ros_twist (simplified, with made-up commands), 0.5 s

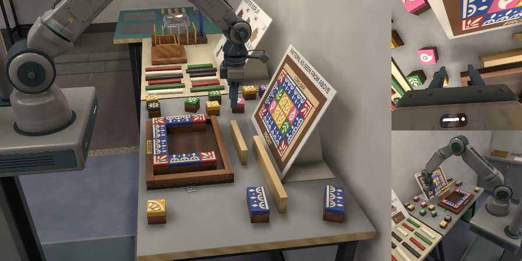R 609 122 83, -3 0 -100, -11 -99 0, 52. Base. Camera 393 -972 640, 7 85 -52, 99 -10 -3

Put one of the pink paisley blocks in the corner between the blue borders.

twist: {linear: {x: 0.056, y: 0.129, z: -0.011}, angular: {x: -0.01, y: -0.04, z: -0.06}}
gripper: {position: 0.052}
cmd_vel: {linear: {x: 0.000, y: 0.000}, angular: {z: 0.000}}
